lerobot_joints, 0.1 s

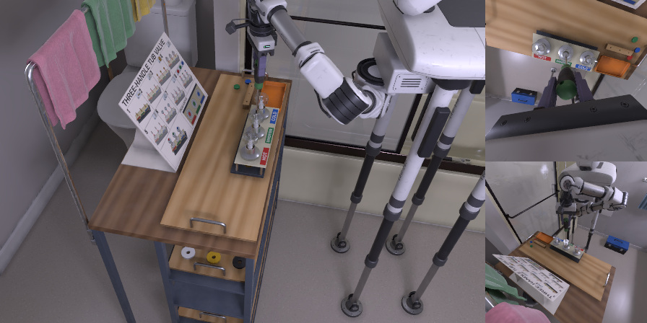R joints -64 120 57 109 50 106 -76, 594 -22 331, 1 0 -100, 27 -96 0, 33. Torso joints 596. Camera 663 1103 1096, -2 -69 -72, -100 1 2
{"j1.pos": -63.7, "j2.pos": 119.7, "j3.pos": 57.4, "j4.pos": 109.0, "j5.pos": 50.0, "j6.pos": 106.1, "j7.pos": -75.7, "grip.pos": 30, "t1.pos": 595.9}

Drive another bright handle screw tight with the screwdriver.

{"j1.pos": -64.3, "j2.pos": 120.6, "j3.pos": 57.9, "j4.pos": 109.1, "j5.pos": 49.5, "j6.pos": 105.5, "j7.pos": -102.6, "grip.pos": 26, "t1.pos": 595.9}
